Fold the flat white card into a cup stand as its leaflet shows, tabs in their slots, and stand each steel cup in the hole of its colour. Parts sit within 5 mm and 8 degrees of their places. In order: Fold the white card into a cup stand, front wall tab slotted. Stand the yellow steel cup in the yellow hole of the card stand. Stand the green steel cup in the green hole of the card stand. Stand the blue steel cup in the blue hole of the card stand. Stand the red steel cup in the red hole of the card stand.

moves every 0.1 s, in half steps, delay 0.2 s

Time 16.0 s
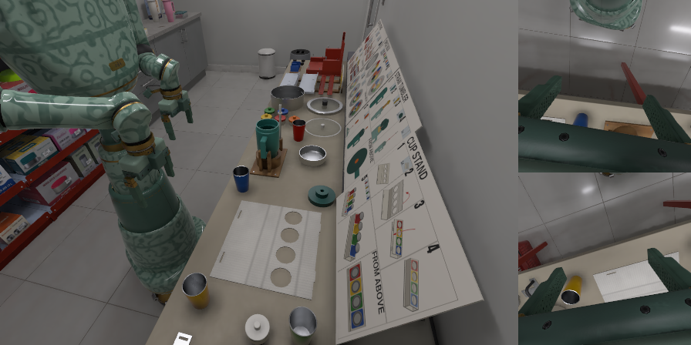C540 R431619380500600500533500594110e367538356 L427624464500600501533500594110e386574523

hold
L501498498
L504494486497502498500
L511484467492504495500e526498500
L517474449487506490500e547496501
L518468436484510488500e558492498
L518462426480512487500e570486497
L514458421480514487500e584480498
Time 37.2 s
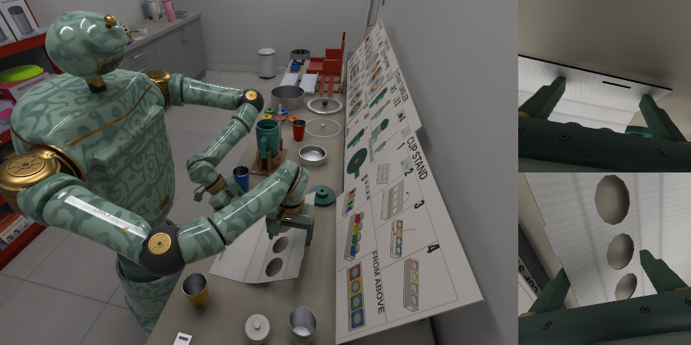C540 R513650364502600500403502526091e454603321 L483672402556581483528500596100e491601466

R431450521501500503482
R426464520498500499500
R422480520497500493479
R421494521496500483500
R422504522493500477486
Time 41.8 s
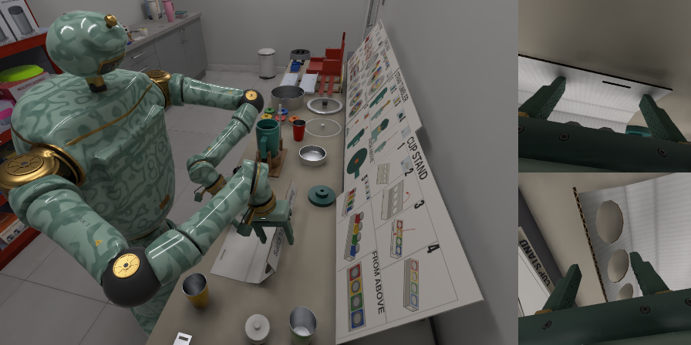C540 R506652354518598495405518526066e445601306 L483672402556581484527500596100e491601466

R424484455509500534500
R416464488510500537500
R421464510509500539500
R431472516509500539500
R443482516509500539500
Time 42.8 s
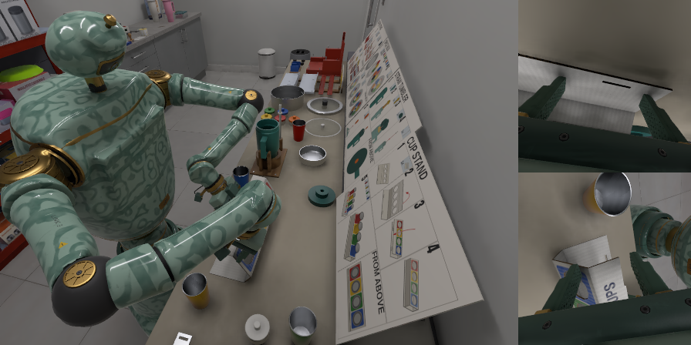C540 R474644348453587513416451523066e441590299 L483672402556581484527500596100e491601466

R507518497492500479500
R499512502492500471500
R497506501494500480500
hold
hold
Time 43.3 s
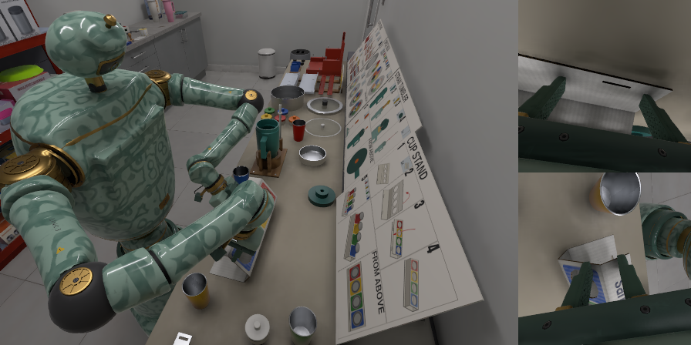C540 R474647347467594509409466525034e437592296 L483672402556581484527500596100e491601466

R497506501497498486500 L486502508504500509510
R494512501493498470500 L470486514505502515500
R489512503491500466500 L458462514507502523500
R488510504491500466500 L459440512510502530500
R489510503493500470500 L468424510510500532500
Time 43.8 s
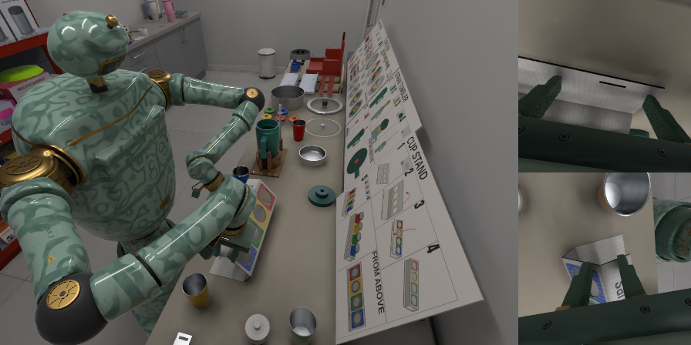C540 R473649348485599504405484526034e433594292 L478668404547587486528500596110e492597468

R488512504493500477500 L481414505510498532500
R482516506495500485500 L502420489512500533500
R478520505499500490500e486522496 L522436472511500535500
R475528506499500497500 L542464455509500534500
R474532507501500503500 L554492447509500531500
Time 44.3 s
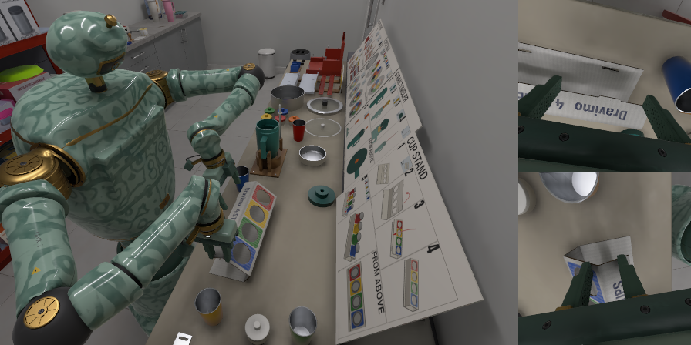C540 R469652349505600499404505527034e427598289 L476648403518598495529500596110e492580471

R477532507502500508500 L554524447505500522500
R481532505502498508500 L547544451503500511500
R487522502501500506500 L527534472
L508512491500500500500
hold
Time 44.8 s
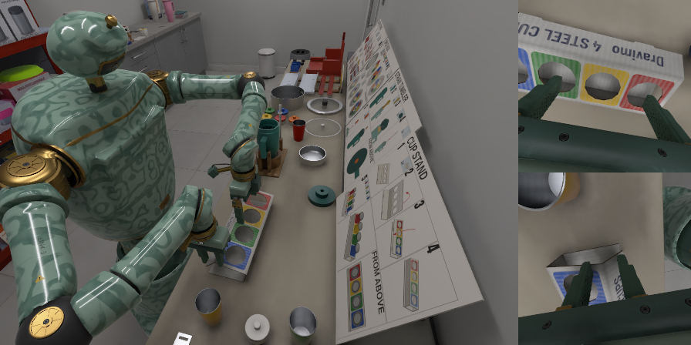C540 R464660350502600500404502526034e426602289 L488653391499600500529500596110e492587462

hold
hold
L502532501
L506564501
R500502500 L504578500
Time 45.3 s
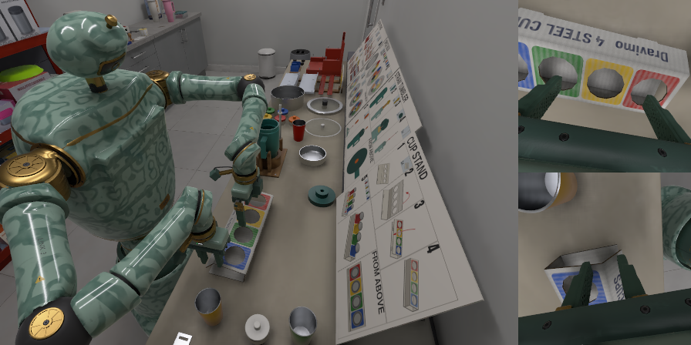C540 R464660350502600500404502527034e426602288 L488656391500600500529500596110e492589462

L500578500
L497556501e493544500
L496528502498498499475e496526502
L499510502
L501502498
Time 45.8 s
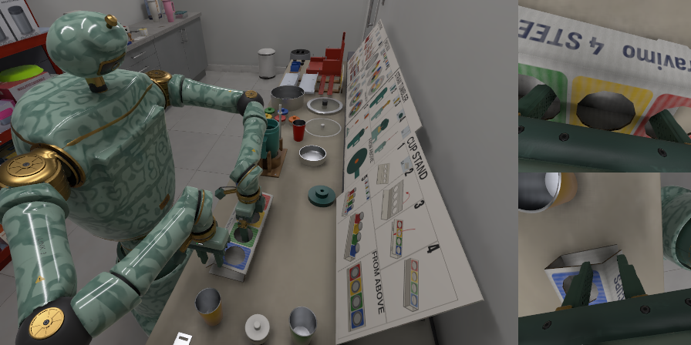C540 R464660350501600500404501527034e426602288 L489672391500600500528500596108e491601461

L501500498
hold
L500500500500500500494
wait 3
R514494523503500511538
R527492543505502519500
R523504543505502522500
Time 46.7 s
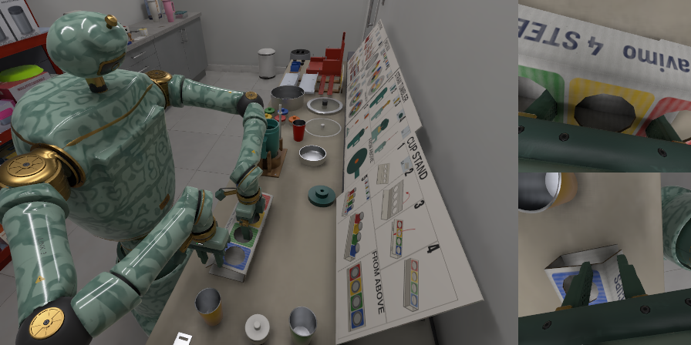C540 R464660351500600500404500527034e429602290 L489673391500600500528500596089e491601461

R510520530506500520500
R499536516
R496542507501500503460
R497528501500500500460
R502510497501500498460
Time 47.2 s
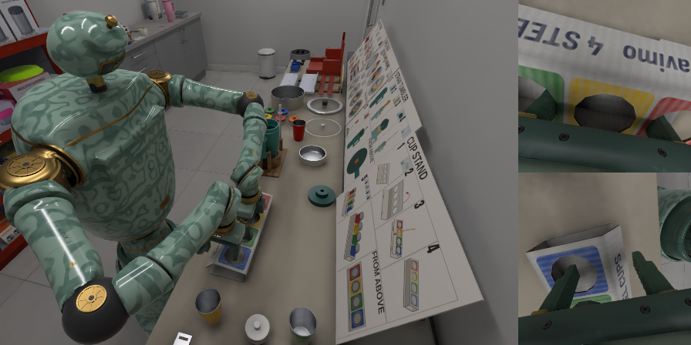C540 R468665359484599504405484527072e436605297 L489673391499600500528500596089e491601461

R504500498501500498480
hold
R500498500
hold
R500498500498500499494
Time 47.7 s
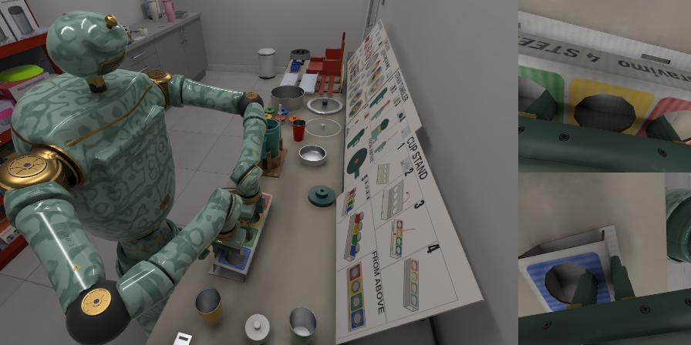C540 R468667359484599504405484527019e436607297 L489673391500600500528500596089e491601461

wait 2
L500502500501502498521
L500506500
L499510502
L499512502
R497504501498500492500 L497512501500500496500
R493510503497500486500 L497512501498500492500
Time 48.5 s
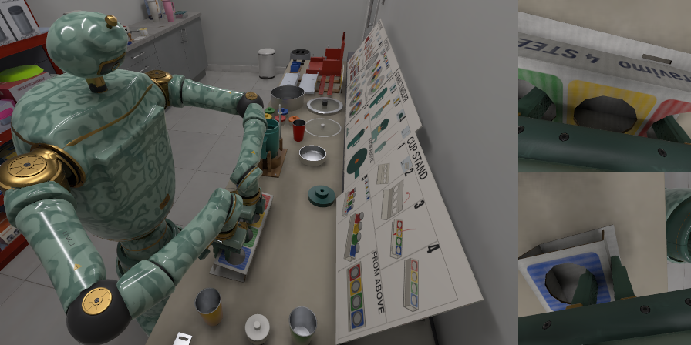C540 R468667359484599504405483527019e436606298 L489674391500600500528500596110e491602461

R492512502497500486500 L497512501497500489500
R491510504497500489500 L497514501497500489500
R493508503
hold
hold
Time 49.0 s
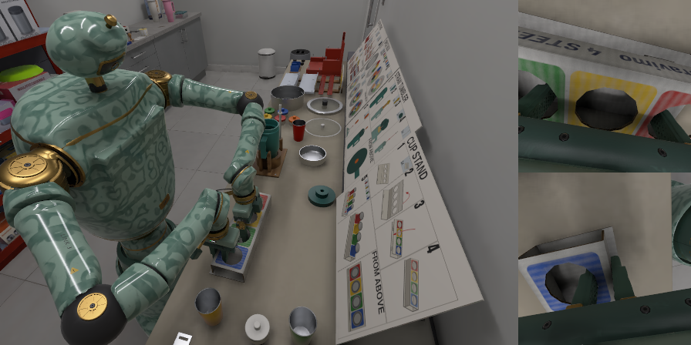C540 R466670360495600501404495528019e434608296 L489673391509600497528500596110e491602462

R500500500500500500500
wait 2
R501504498499500497500
R503506499499500494500
R503508499
R501510498499500497500
R500516500
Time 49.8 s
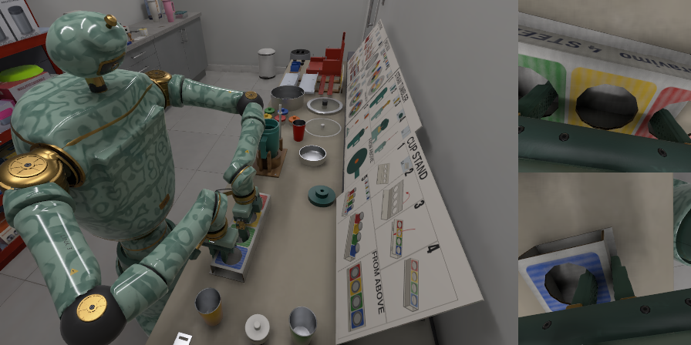C540 R467670360497600501404497528019e433609296 L489673391509600497528500596110e491602462

R500520500498500496500
R500516500
R501508498
hold
hold
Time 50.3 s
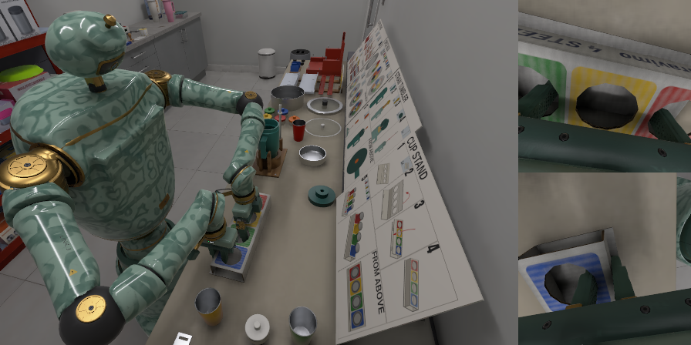C540 R467671360499600500404499528019e433609296 L489673391509600497528500596110e491602462

R500498500501500503500
R497492501502500508500
R497492501
R500496500
hold
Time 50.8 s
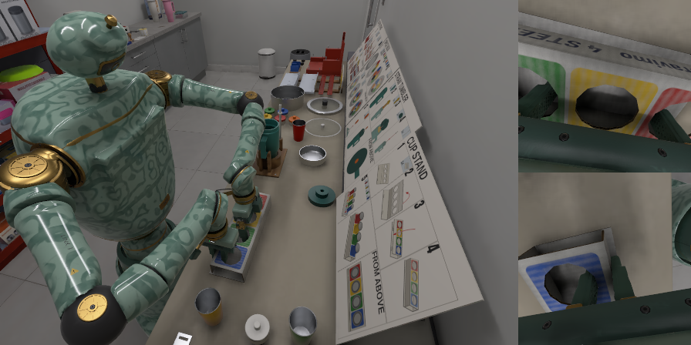C540 R466670360494600502404494528019e434608296 L489673390508600497528500596110e491601462

hold
hold
hold
R503496499
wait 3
R501504498
R503506499 L499514502
R501506498
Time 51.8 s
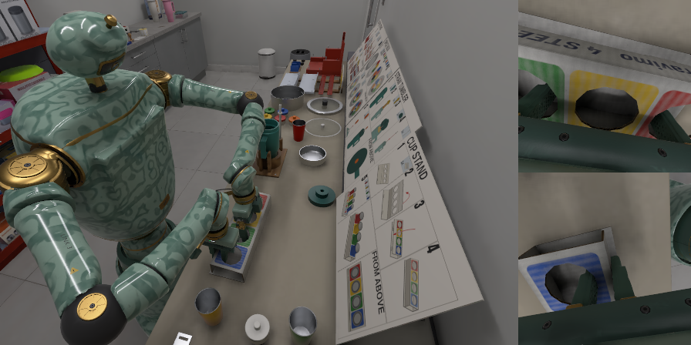C540 R466669360494600502404494528019e434608296 L489673390508600497528500596110e491601462

hold
hold
hold
R501508498
R504512498
R504512498499500497500
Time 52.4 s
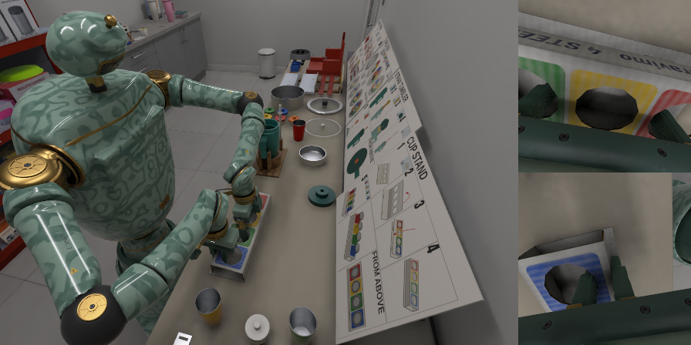C540 R467670360495600501404495528019e433609296 L489673390508600497528500596110e491602462

R501510498
R500514500499500497500
R500520500499500497500
R498514499
R498508499
